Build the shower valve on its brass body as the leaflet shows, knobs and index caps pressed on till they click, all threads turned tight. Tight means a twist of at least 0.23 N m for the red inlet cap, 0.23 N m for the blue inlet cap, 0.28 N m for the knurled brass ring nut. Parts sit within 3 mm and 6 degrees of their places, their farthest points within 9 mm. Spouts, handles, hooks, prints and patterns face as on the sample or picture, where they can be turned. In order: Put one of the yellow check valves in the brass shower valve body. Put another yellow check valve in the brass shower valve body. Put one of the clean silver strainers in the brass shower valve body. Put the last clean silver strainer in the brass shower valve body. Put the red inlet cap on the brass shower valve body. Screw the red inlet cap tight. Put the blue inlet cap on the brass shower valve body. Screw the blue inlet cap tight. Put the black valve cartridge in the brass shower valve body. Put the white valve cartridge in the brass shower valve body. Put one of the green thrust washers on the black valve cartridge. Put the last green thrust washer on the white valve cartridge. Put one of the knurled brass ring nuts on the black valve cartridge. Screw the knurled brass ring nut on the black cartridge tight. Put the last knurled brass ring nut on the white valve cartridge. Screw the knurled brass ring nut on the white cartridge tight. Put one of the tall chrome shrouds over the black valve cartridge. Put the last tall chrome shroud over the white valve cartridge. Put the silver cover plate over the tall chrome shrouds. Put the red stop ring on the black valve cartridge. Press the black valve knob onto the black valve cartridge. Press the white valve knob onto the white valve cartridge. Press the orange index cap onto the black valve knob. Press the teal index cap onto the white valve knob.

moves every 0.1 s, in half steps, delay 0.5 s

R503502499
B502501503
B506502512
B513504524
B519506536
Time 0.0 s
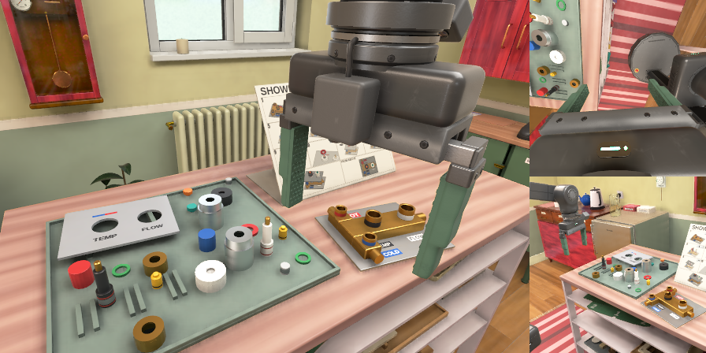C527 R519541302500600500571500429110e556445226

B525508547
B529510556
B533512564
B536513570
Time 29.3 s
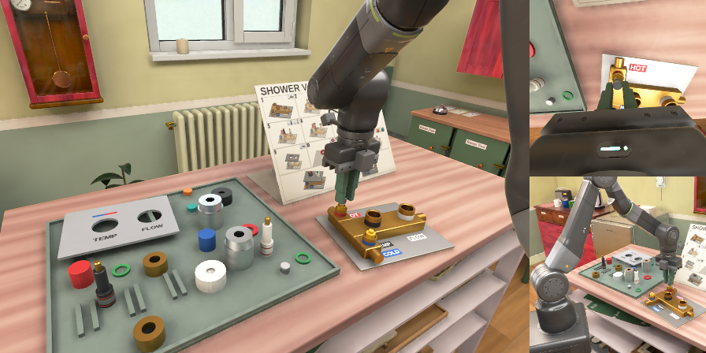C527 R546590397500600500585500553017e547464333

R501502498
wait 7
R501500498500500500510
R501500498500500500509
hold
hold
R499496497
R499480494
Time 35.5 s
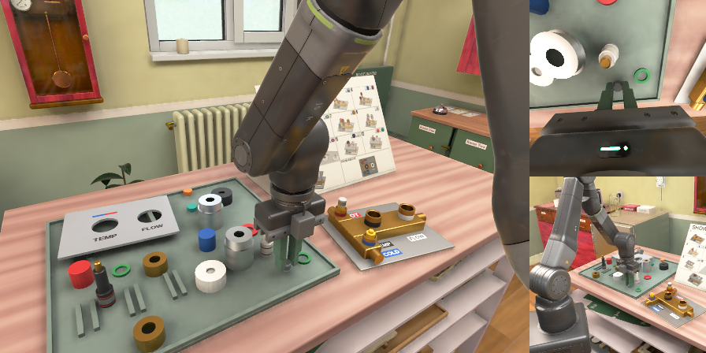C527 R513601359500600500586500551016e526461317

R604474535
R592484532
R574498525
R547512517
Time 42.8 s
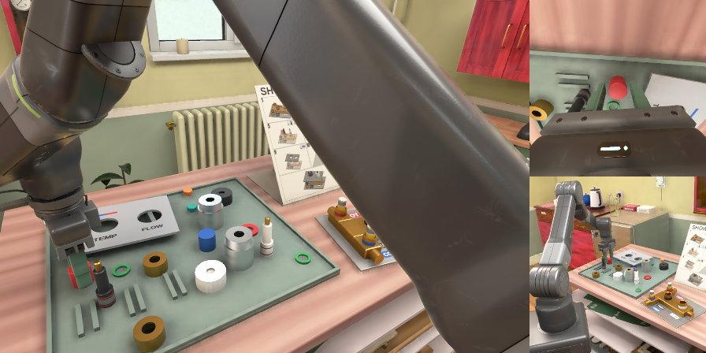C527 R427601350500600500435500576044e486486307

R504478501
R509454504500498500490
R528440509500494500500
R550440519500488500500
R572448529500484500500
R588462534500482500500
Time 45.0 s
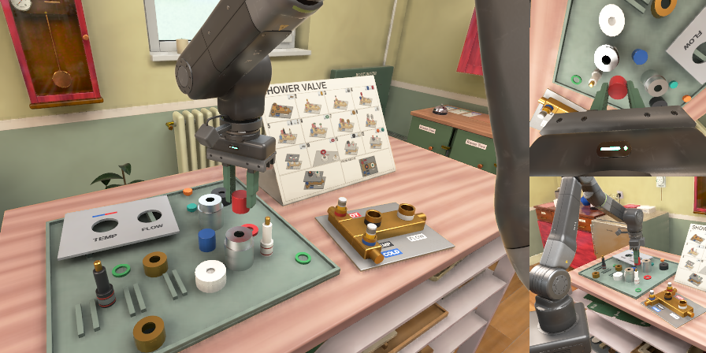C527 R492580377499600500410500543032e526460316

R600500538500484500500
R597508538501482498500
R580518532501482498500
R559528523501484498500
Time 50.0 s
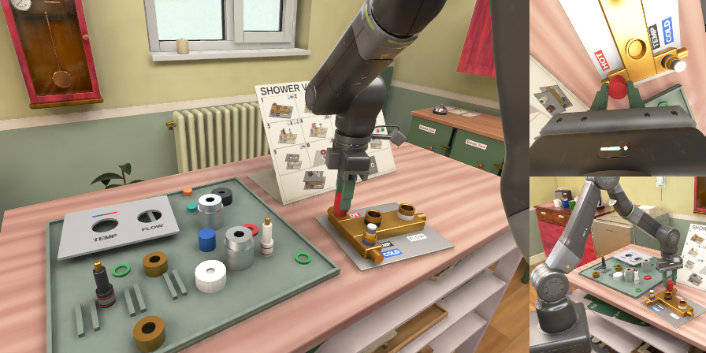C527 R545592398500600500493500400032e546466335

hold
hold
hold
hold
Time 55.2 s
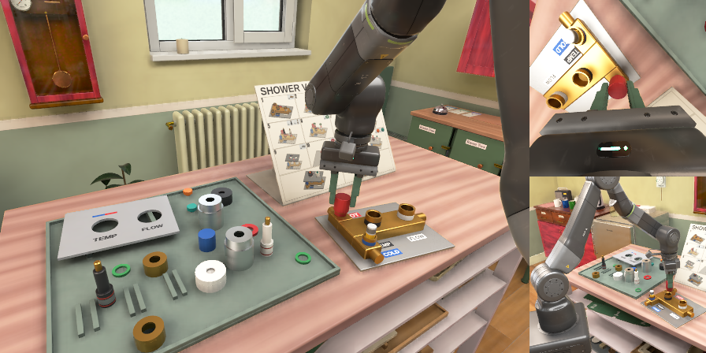C527 R545592398500600500406500535032e546466335

R501500498500610500500
R501500498500610500500
R501500498501612498500
R501500498501612498500
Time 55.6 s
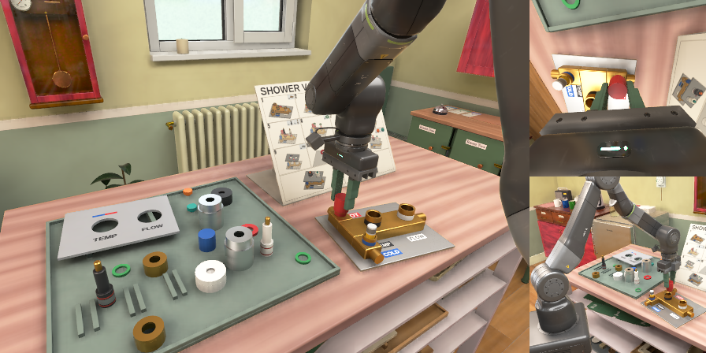C527 R545592398500600500452500588032e546466335

R501500498500612500500
R502500497501610498500
R502500497501610498500
R502500497500612500500
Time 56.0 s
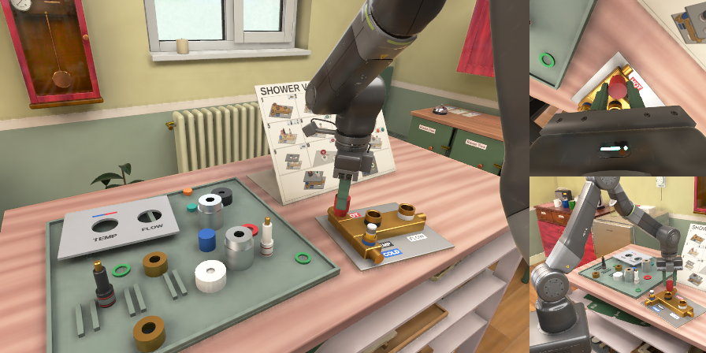C527 R545592398500600500532500595032e546466335

R502500497500612500500
R501500498500612500500
R501500498500612500500
R501500498498610499500
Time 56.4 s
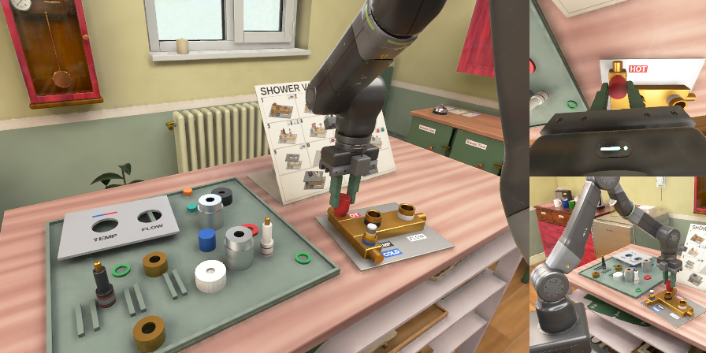C527 R545592398500600500595500532032e546466335

R501498498498610499500
R499498497500612500500
R499498497500612500500
R501498498500612500500
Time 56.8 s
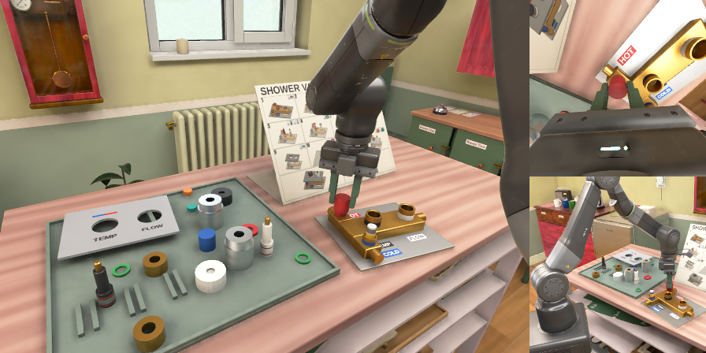C527 R545592398500600500588500452032e546466335

R501498498500612500500
R501498498500612500500
R501498498499610502500
R501498498499604502510
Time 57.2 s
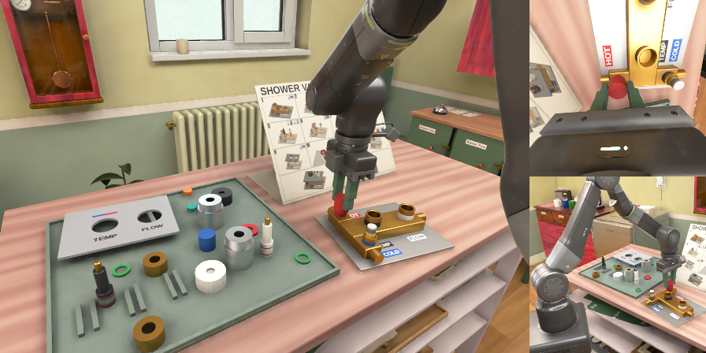C527 R545592398500600500524500403032e546466335

R501498498500566500508
R499498497499524502500
R499498497499504502500
R502500497500492500500
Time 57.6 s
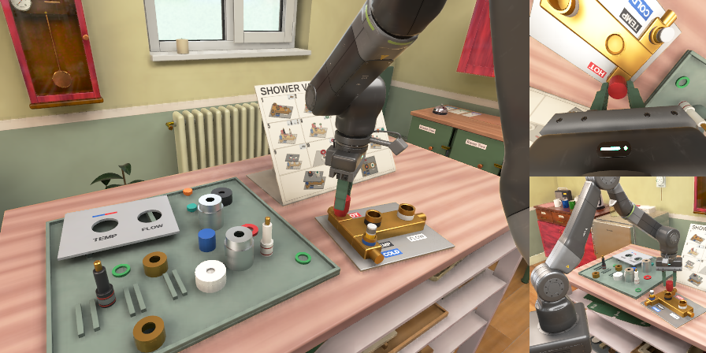C527 R545592398500600500454500411032e546466335

R501502498500454500500
R501502498500414500500
R501502498500394500500
R501500498500388500500
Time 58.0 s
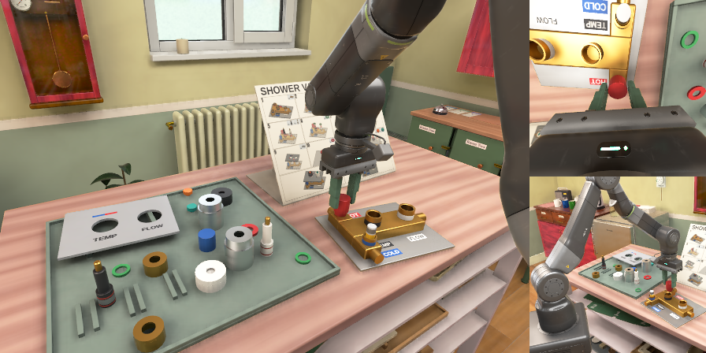C527 R545592398500600500412500453042e546466335

R501500498500388500500
R501500498500388500500
R499502497500388500500
R499502497500390500500
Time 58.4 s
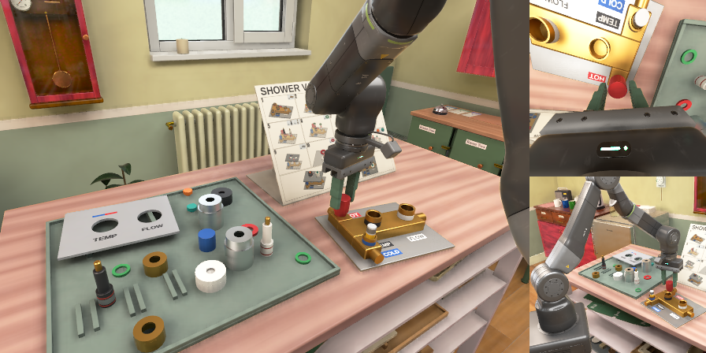C527 R545592398500600500432500427040e546466335

R501502498500390500500
R501500498500388500500
R501500498500388500500
R501500498500390500500
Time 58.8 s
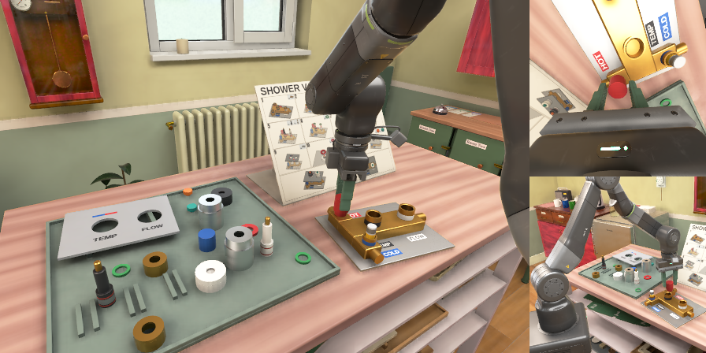C527 R545592398500600500507500400040e546466335

R501500498500390500500
R501502498500388500500
R501502498500388500500
R502502497500390500500
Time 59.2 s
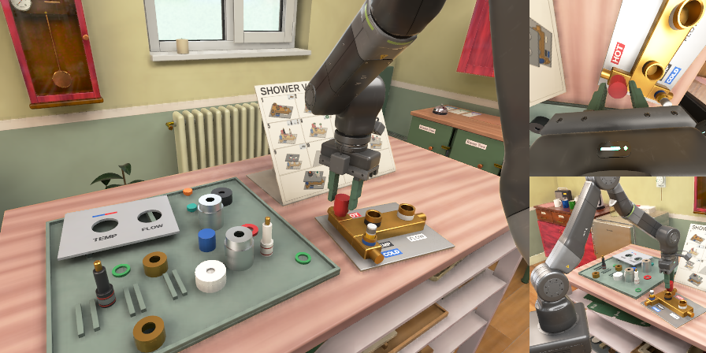C527 R545592398500600500578500437040e546466335

R501500498500390500500
R501500498500388500500
R501500498500388500500
R501500498500390500500
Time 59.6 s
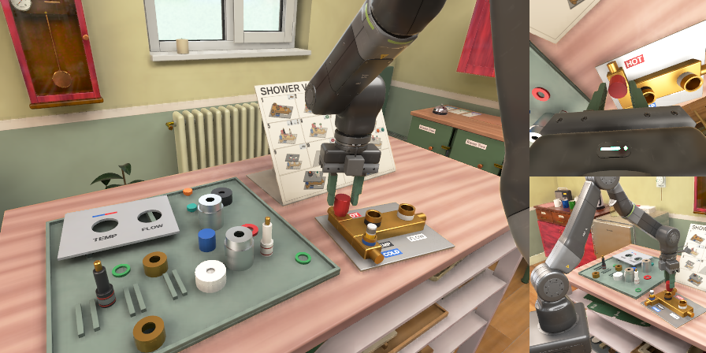C527 R545592398500600500599500515040e546466335

R501500498500390500500
R499502497500388500500
R499502497500388500500
R501502498500388500500
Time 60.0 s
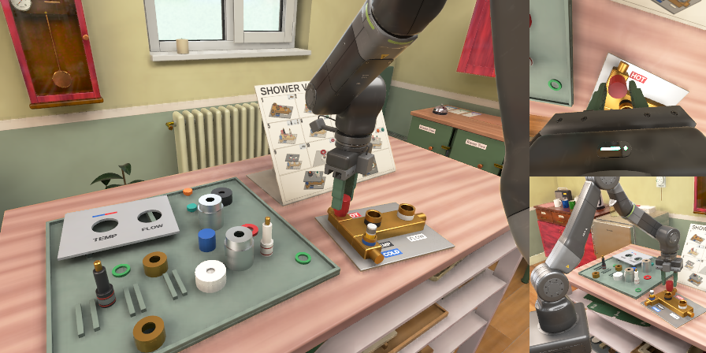C527 R545592398500600500557500582040e546466335

R501500498500390500500
R501500498500390500500
R501500498502388501500
R501502498502396501484
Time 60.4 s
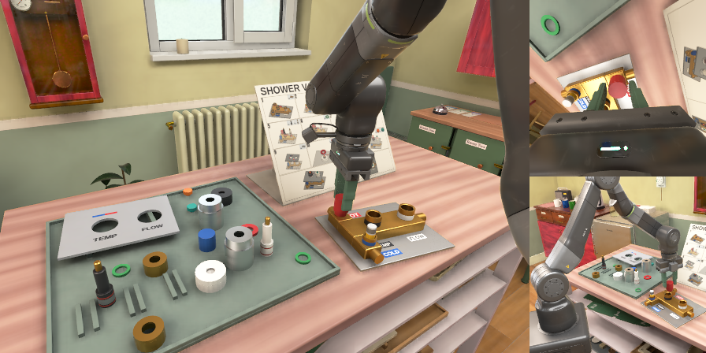C527 R545592398500600500478500598040e546466335

R501502498500434500500
R501504498
hold
hold
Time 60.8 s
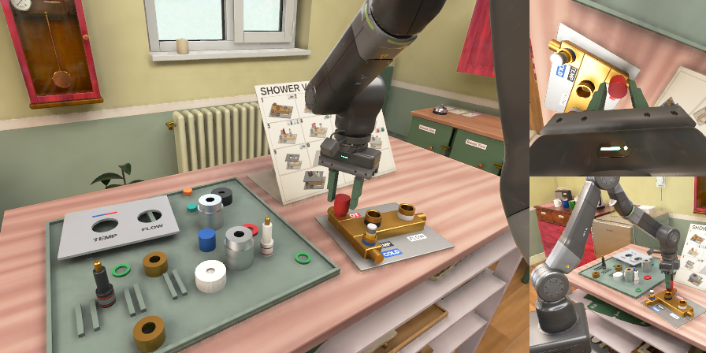C527 R545592398500600500414500551040e546466335

hold
hold
R501504498500546500490
R501504498500592500500
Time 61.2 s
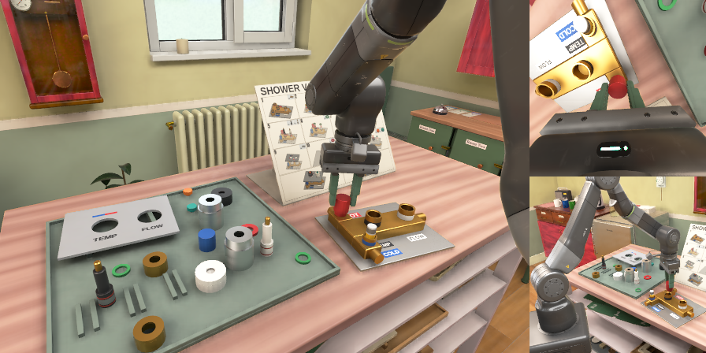C527 R545592398500600500400500503033e546466335

R501504498500610500500
R501504498500612500500
R501504498500614500500
R501502498500614500500
R501502498500614500500
R501502498500614500500
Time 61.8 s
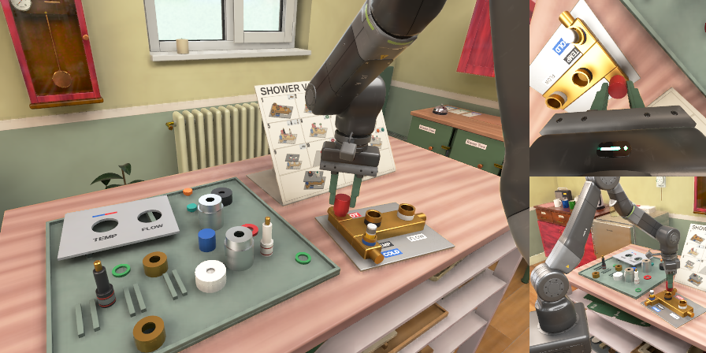C527 R545592398500600500406500534032e546466335

R501502498500612500500
R501502498500612500500
R501502498500612500500
R502502497500610500500
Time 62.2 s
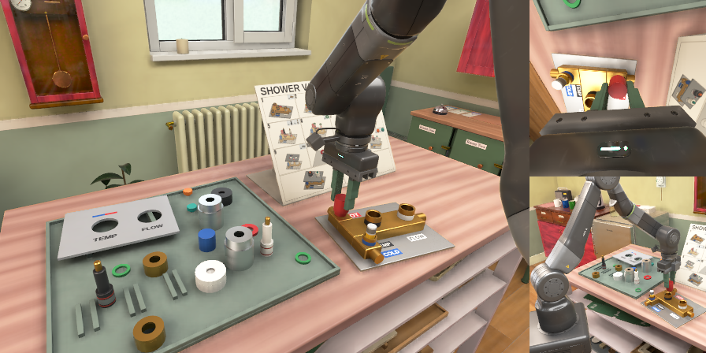C527 R545592398500600500460500592032e546466335

R502502497500610500500
R502502497500606500500
R502506497500582500500
R502508497500558500500
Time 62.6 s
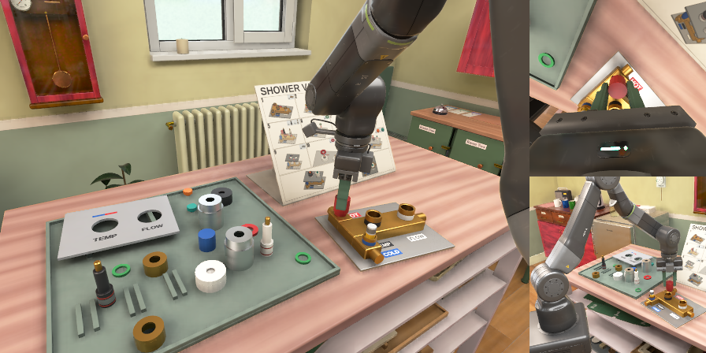C527 R545592398500600500541500591032e546466335

R501510498500556500500
R501510498500564500500
R501510498500568500500
R502510497500570500500
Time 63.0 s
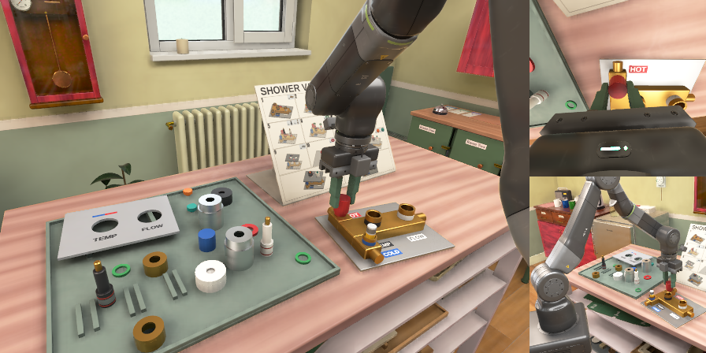C527 R545592398500600500594500533032e546466335

R502510497500570500500
R501508496500570500500
R499508497500570500500
R499508497500570500500
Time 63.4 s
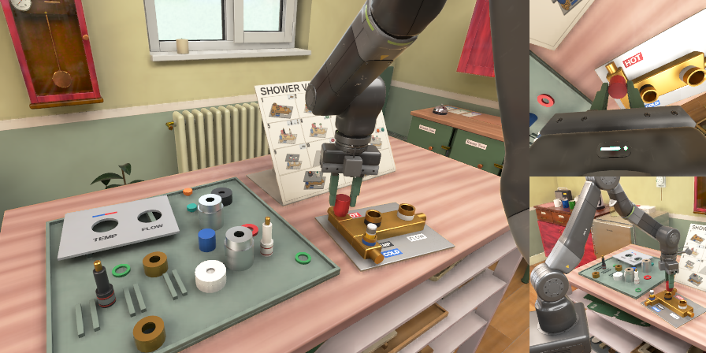C527 R545592398500600500599500488032e546466336

R501508498500568500500
R501508498500568500500
R501508498500570500500
R499508497500570500500
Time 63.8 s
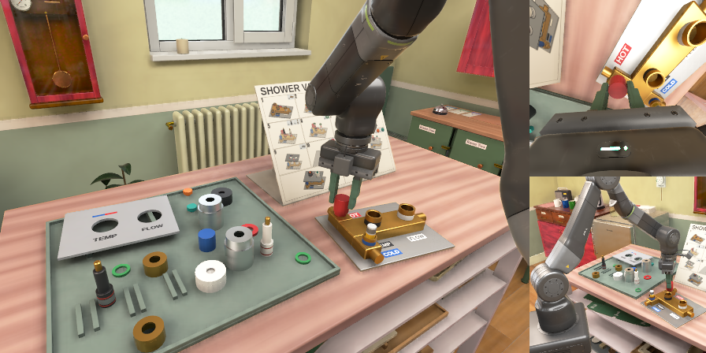C527 R545592398500600500584500446032e546466336

R499508497500570500500
R499508497500570500500
R501508498500570500500
R501508498500570500500
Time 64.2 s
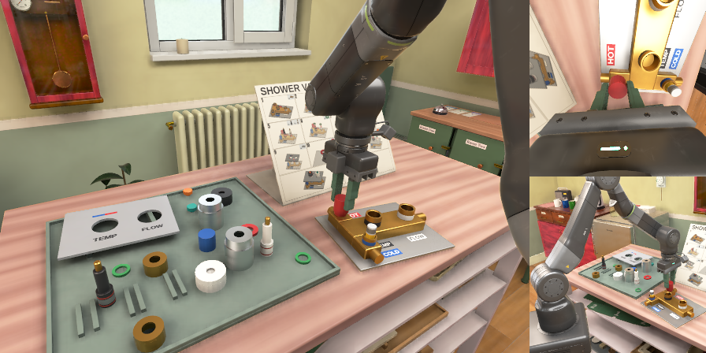C527 R545592398500600500541500409032e546466336

R501508498500570500500
R499508497500570500500
R499508497500570500500
R501502498500500500500
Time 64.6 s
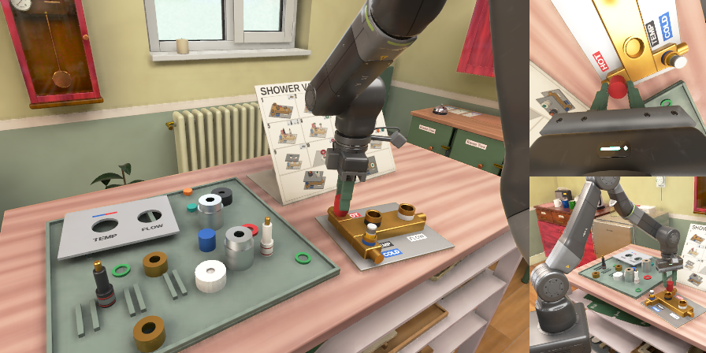C527 R545593398500600500490500400032e546466336

hold
hold
hold
hold
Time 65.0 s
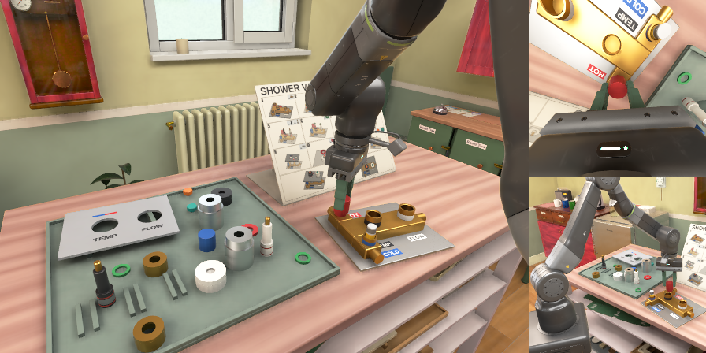C527 R545593398500600500448500414032e546466336

R501502498500500500500
R501506498500516500500
R501508498500532500500
R501510498500542500500
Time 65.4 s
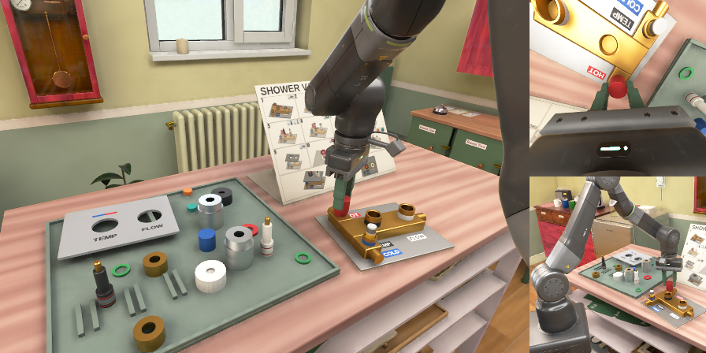C527 R545593398500600500442500418032e546466336

R501510498500544500500
R501510498500538500500
R501510498500528500500
R501510498500518500500
hold
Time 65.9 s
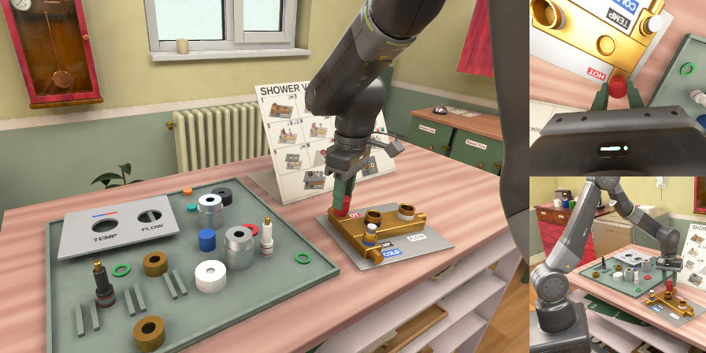C527 R545593398500600500435500424032e546466336

hold
R501506498
R501502498500506500510
hold
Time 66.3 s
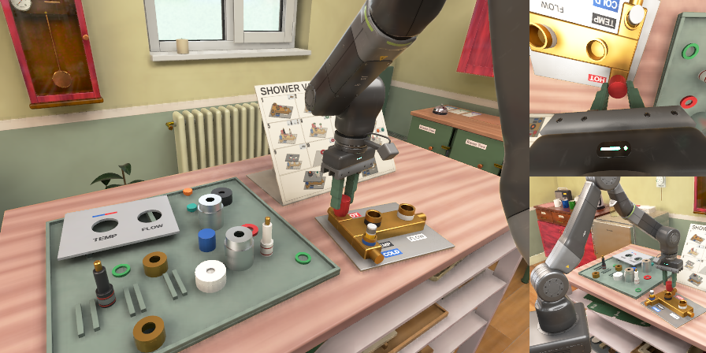C527 R545593398500600500420500440032e546466336

hold
hold
hold
R501500498
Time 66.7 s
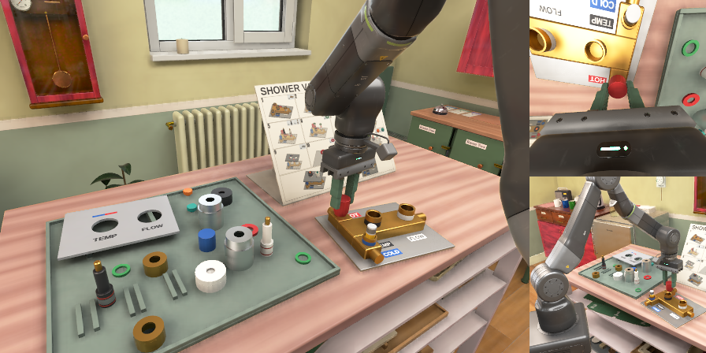C527 R545593398500600500418500443032e546466336

R501496498
R501480498
R498462496500498500500
R479454488500484500500
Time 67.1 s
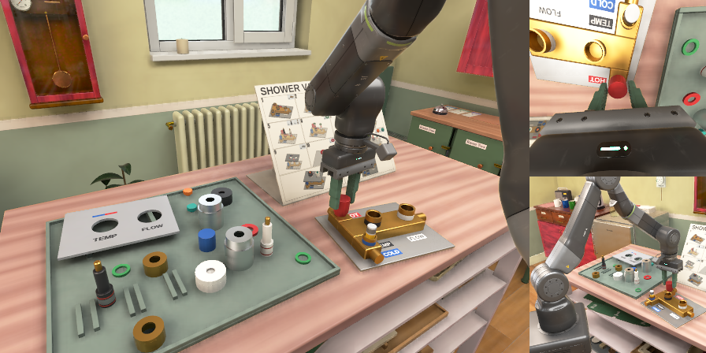C527 R545593398500600500417500444042e546466336

R456456483500472500503
R432468476500466500500
R418482472500464500500
R411492467500464500500
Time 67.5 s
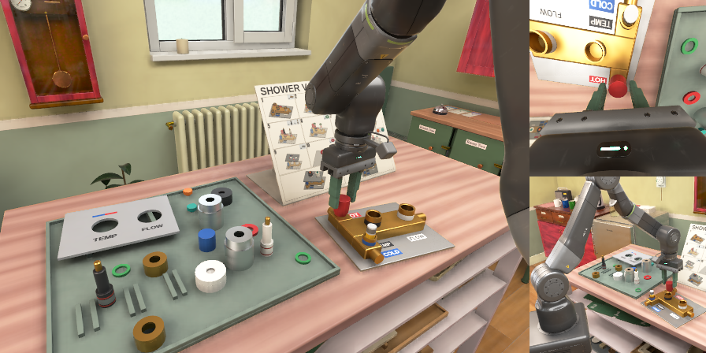C527 R545591398500600500416500445042e546465335

R411496467500466500500
R411498467499466502500
R410498469499464502500
R412498470501464503500
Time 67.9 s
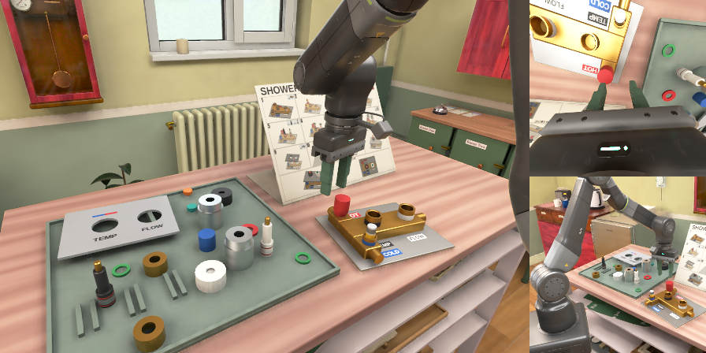C527 R537582395500600500427500431045e544461327

R413498468502466501500
R414498467500466500500
R411500467499466502500
R410506469499466502500
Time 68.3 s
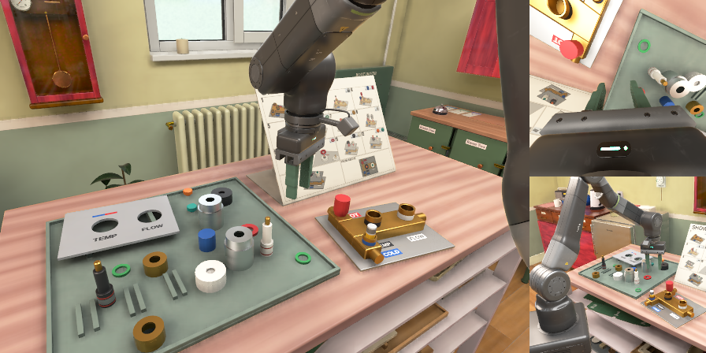C527 R517580389501600500447500415045e536460323

R415512470500466500500
R430520475500464500500
R448528480499466502500
R472528488501472503500
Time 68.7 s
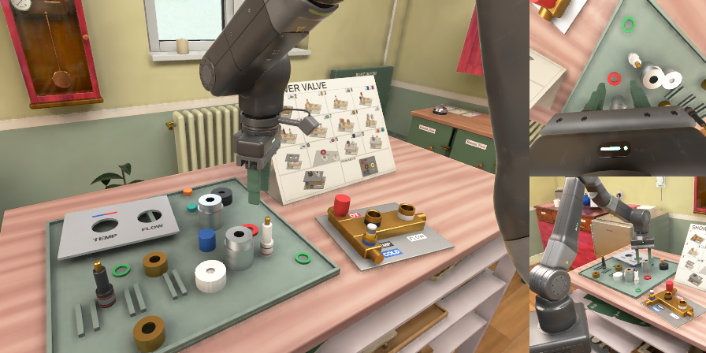C527 R498580382501600500472500404045e527461318

R488524492501480503500
R498514496
R501506498500498500500
hold
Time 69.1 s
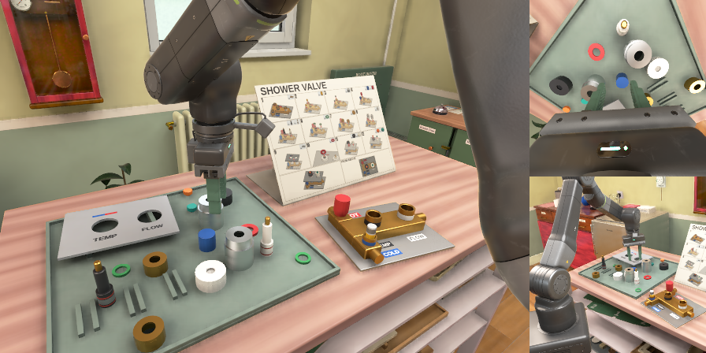C527 R480582376501600500497500400045e518464317

hold
R503524499
R503548499
R503560499
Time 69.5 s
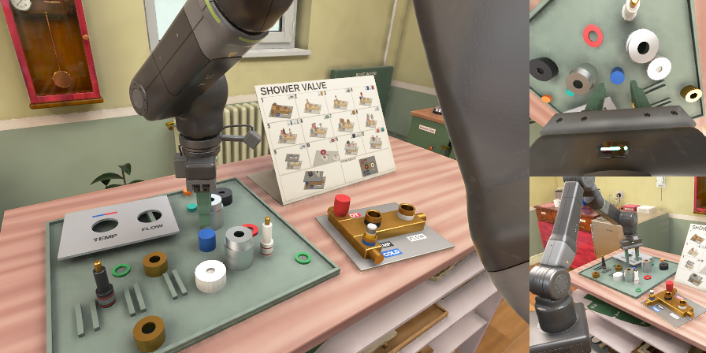C527 R475587375500600500512500401045e514467317

R501554498
R501540498
R501524498
R503512499
